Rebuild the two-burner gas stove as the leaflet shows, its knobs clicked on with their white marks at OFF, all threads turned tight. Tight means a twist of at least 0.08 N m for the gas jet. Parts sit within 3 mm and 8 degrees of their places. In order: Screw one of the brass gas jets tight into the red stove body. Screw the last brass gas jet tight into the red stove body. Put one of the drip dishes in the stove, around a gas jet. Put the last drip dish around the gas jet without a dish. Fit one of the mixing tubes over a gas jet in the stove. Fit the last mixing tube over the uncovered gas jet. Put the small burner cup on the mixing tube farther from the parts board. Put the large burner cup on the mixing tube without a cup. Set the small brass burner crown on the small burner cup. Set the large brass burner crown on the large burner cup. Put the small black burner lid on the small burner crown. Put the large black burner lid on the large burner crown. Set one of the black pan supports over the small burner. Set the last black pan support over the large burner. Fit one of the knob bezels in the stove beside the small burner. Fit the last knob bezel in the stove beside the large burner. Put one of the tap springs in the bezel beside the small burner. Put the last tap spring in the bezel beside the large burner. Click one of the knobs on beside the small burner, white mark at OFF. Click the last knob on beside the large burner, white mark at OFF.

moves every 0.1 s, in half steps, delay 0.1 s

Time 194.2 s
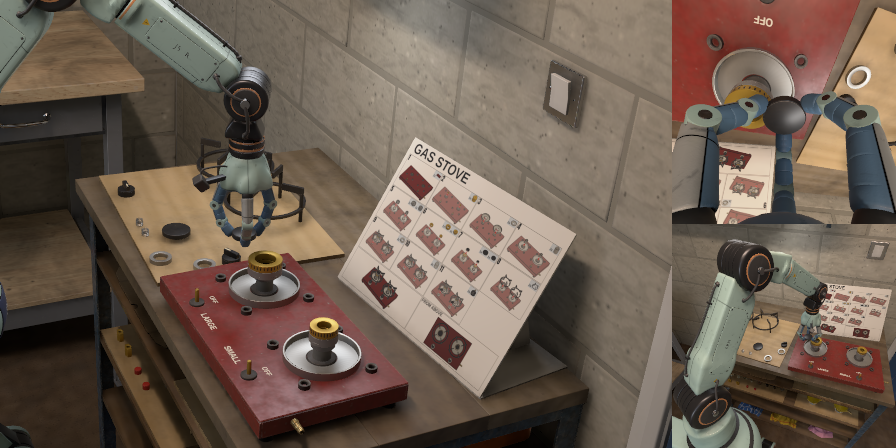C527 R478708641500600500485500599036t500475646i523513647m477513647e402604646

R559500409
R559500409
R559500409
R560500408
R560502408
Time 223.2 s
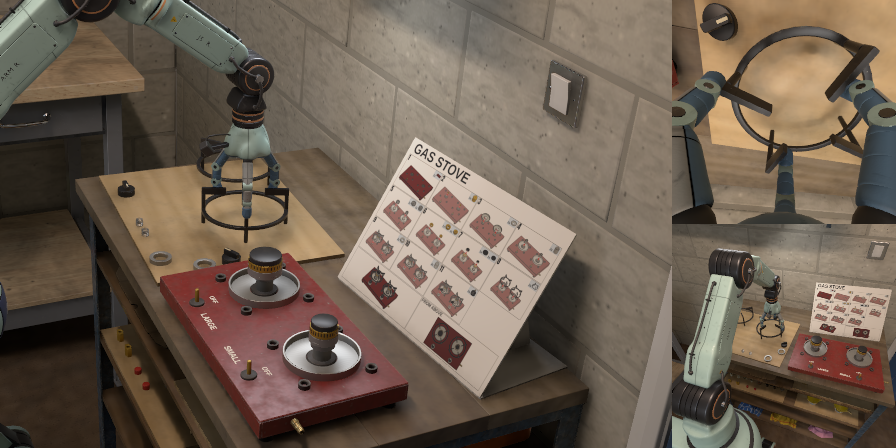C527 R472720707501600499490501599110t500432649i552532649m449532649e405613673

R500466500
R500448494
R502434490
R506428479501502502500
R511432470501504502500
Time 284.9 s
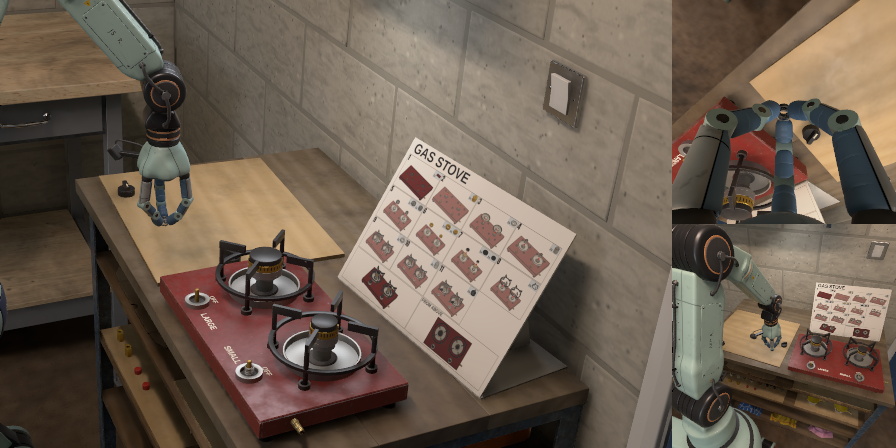C527 R440716666500600501566499575009t500487646i511506646m490506646e380592653

R545502402
R545504402
R545504402
R544506404
R537508415
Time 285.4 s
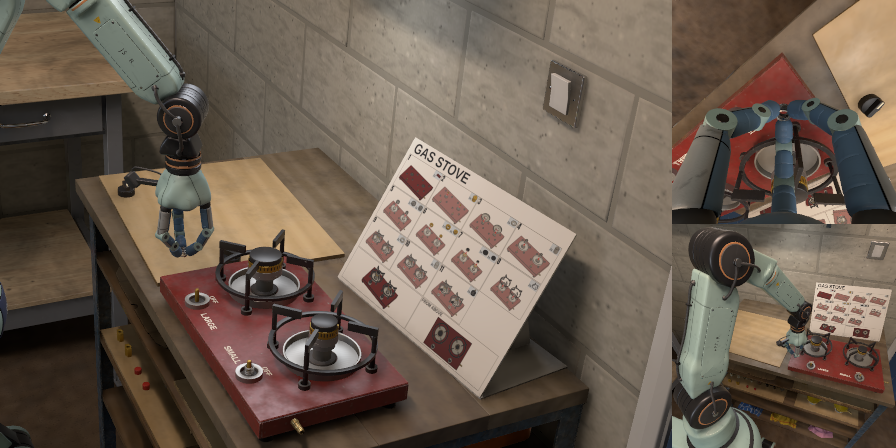C527 R452716639500600501566499575009t500487646i511506646m489506646e389596645

R530510431
R522514455
R510516478
R503510495
R502504499
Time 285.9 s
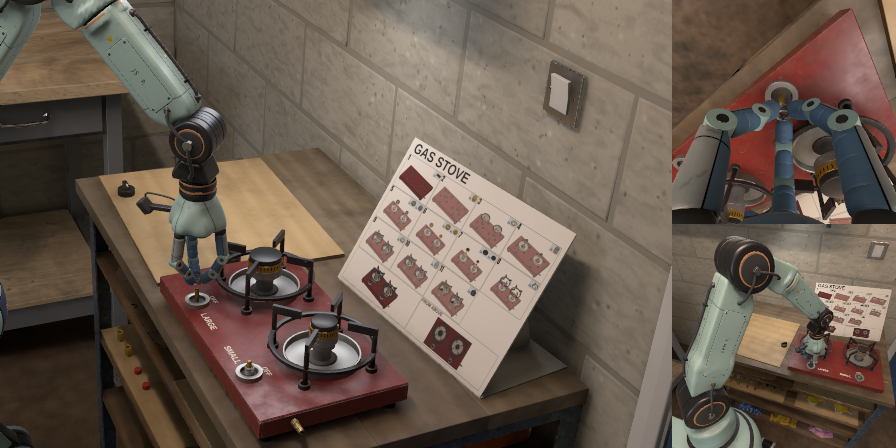C527 R457720626500600500566500575009t500487646i511506646m489506646e395599641

hold
hold
R498512501
R498524501
R500528500
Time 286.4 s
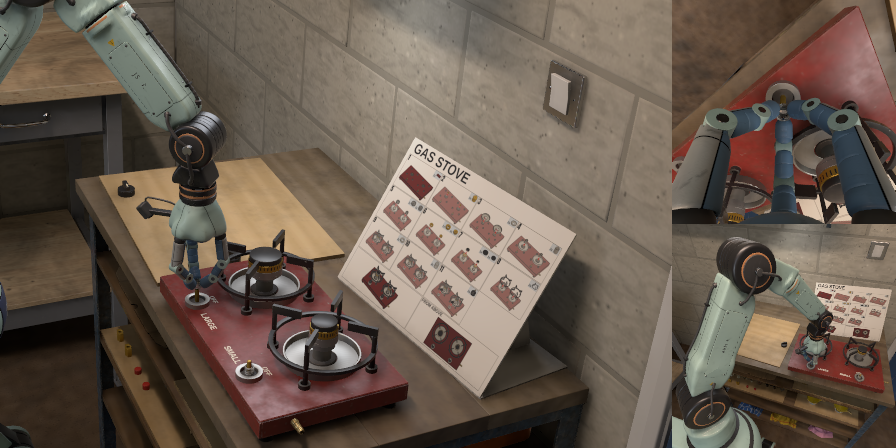C527 R457723626500600500566500575009t500487646i511506646m489506646e396600641

R500526500
R500522500
R500514500
Rm508492495
hold
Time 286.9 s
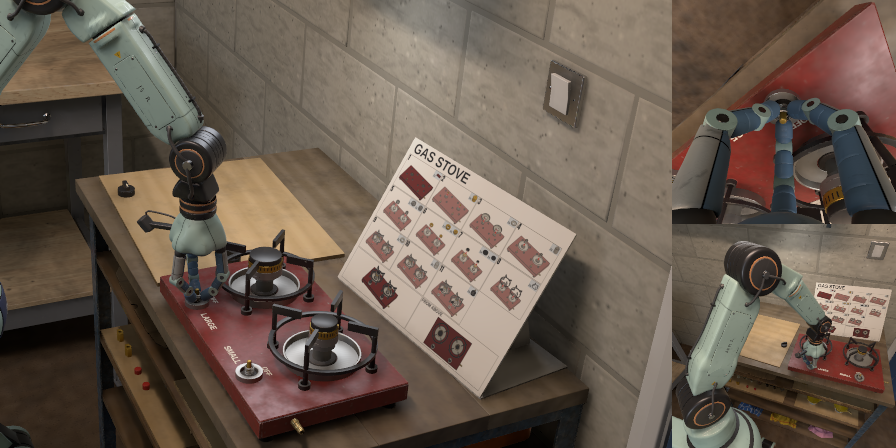C527 R457727626500600500566500575009t500487646i511506646m489506646e399602640

R500502500
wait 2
Rt500507497i493495496m507495496
Rt500502499i498498499m502498499
Rt500499500i501501500m499500500
Rt500497500i503502500m497502500
Rt500495500i505503500m495503500
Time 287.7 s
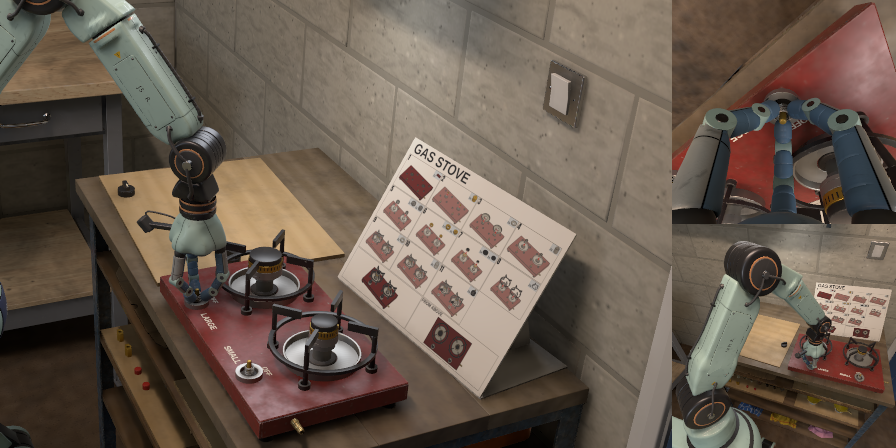C527 R458727626500600500566500575011t500486646i512506646m488506646e399602640

Rt500492500i507504500m493505500
Rt500491501i507504501m492505501
Rt500492501i506504501m493505501
Ri505503501
Rt500500501
